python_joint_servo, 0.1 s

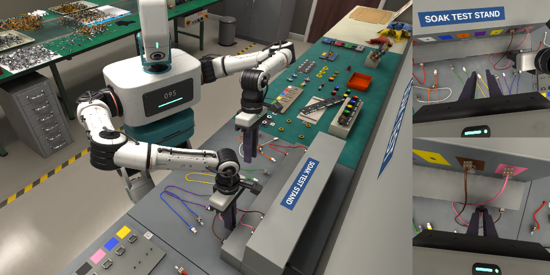R joints 103 14 -108 76 101 -73 43, 549 -42 47, 12 4 -99, 29 -96 0, 11. L joints 115 36 -94 106 103 -87 88, 459 112 187, 20 -7 -98, 30 -95 13, 28. Torso joints 271. Base. Camera 883 -408 820, -60 47 -65, 60 80 2
right.servo_j([1.792, 0.236, -1.885, 1.330, 1.757, -1.280, 0.759])
right.gripper.move(0.011)
left.servo_j([2.006, 0.625, -1.633, 1.848, 1.795, -1.520, 1.542])
left.gripper.move(0.028)
torso.move(0.271)
base.move(0.000, 0.000, 0.000)

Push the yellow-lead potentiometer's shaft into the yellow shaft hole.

right.servo_j([1.785, 0.231, -1.883, 1.309, 1.736, -1.259, 0.749])
right.gripper.move(0.000)
left.servo_j([2.004, 0.625, -1.634, 1.844, 1.795, -1.519, 1.538])
